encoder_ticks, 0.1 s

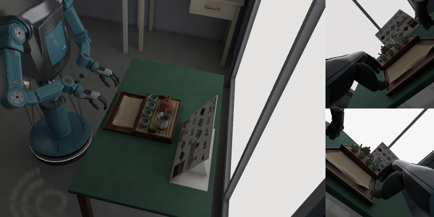R joints 29 53 -69 120 -24 -63 88, 453 -214 114, 43 0 -90, 90 0 43, 35, tips 15 22 125, 21 71 125, 4 72 125. L joints 24 7 -65 100 -37 -76 69, 453 -18 113, 42 0 -91, -91 0 -42, 35, tips 15 -22 124, 21 -72 125, 4 -72 125. Torso joints 353. Base. Camera 936 -1286 1280, -9 70 -71, 98 20 8
2374,2648,1265,3414,1774,1335,3053,35,15,22,125,21,71,125,4,72,125,2321,2128,1306,3182,1625,1184,2838,35,15,-22,124,21,-72,125,4,-72,125,353,0,0,2048

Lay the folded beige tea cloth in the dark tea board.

done
